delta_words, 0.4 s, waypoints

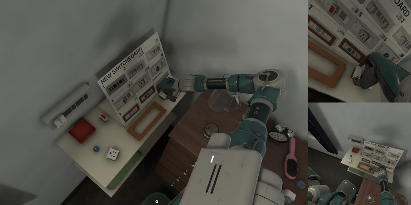R 151 958 611, -3 100 3, -78 -4 62, 24, tips 15 19 124, 15 72 126, 7 44 68, -10 40 61, -21 40 55. Base. Camera 1011, 9 86 50, 99 -11 0

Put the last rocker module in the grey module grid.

R left 27 up 50 near 41 tipaway 9 tipleft 12 close 15t502523495i503478494m500500496r500501496l500501497 B500500500
